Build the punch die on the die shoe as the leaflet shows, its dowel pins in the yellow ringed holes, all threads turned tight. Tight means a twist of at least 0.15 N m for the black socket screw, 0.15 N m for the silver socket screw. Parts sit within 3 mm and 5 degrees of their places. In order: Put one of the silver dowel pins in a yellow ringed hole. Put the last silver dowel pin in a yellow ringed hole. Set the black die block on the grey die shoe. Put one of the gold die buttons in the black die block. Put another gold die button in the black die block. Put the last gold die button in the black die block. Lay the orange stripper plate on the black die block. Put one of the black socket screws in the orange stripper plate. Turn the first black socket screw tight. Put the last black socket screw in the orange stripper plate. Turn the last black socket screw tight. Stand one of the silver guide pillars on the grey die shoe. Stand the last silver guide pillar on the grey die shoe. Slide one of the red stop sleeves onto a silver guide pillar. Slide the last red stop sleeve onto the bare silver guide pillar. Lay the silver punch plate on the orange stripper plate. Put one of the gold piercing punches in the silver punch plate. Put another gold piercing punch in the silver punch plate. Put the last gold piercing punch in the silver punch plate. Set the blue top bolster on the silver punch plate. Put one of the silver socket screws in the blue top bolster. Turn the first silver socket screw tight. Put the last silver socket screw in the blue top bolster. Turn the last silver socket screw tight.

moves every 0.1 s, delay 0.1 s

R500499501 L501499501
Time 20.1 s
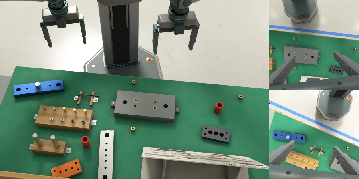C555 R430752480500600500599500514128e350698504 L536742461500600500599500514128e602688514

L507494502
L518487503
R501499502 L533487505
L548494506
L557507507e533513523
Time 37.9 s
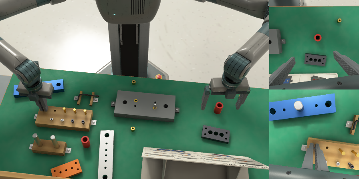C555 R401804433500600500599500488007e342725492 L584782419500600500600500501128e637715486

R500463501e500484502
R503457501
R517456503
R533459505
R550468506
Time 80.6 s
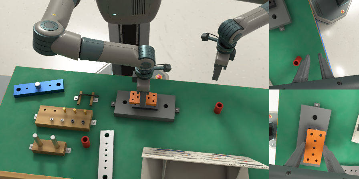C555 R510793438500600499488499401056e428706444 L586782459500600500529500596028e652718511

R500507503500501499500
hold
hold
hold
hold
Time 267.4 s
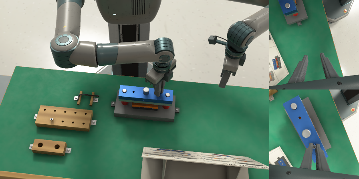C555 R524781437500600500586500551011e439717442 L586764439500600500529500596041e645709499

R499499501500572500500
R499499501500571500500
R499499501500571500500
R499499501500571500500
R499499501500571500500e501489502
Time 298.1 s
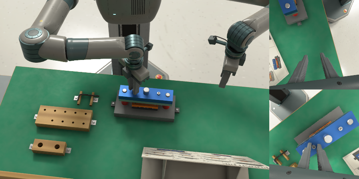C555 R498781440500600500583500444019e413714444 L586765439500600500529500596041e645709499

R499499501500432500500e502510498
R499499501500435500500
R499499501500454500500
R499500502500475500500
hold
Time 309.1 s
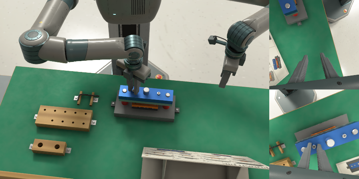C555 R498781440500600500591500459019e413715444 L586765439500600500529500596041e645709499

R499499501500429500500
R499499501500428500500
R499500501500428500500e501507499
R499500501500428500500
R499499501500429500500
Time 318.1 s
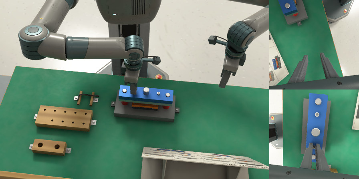C555 R498782440500600500452500412011e413708445 L586765439500600500529500596041e645709499

R498499502500571500500e502486503
R498499502500571500500
R498499502500572500500
R498499502500572500500
R498499502500571500500
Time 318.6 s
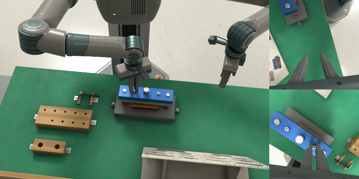C555 R498782440500600500400500498011e414702447 L586765439500600500529500596041e645709499

R498499502500571500500e505484504
R499499502501571500500
R499499502501568500500
R499499501500493500500
hold
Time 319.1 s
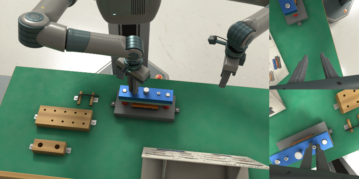C555 R498782440500600500435500576012e415697448 L586765439500600500529500596041e645709499

hold
hold
hold
R499499501499499500512
hold
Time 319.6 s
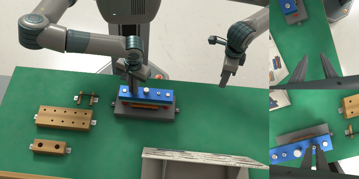C555 R498782440500600500414500551011e414699448 L586765439500600500529500596041e645709499

hold
hold
R499498501
R499490501
R499479501
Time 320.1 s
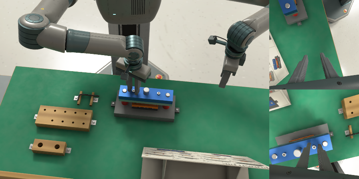C555 R498781440500600499414500551023e414699448 L586765439500600500529500596041e645709499

R499467501
R498458501
R492451501
R483446501500500500537
R471447500
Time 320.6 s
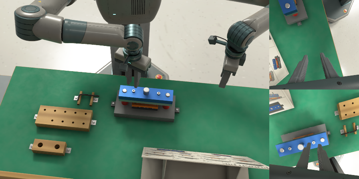C555 R496764440500600499414501551023e411690452 L586765439500600500529500596041e645709499

R459452500
R450460500
R444468500e453490522
R440477500
R439486500
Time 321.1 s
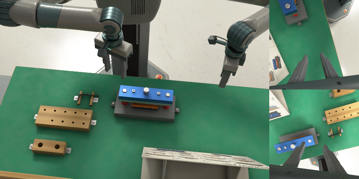C555 R476748439501600499414501551060e393684461 L586765439500600500529500596041e645709499

R447498500
R460508500
R476510500
hold
R496502501
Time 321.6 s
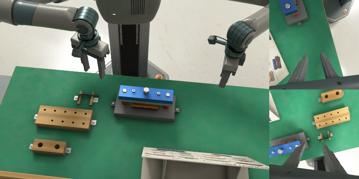C555 R460749439501600499414501551060e379687466 L586764439500600500529500596041e645709499

R499500502
hold
hold
hold
hold
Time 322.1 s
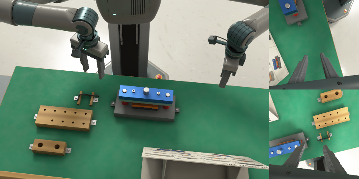C555 R460749439500600499414501551060e379687466 L586765439500600500529500596041e645709499

hold
hold
hold
hold
hold
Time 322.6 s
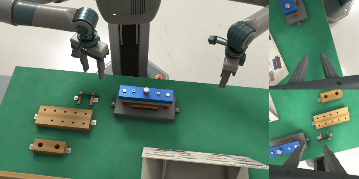C555 R460749439500600499414500551060e379687466 L586765439500600500529500596041e645709499

done
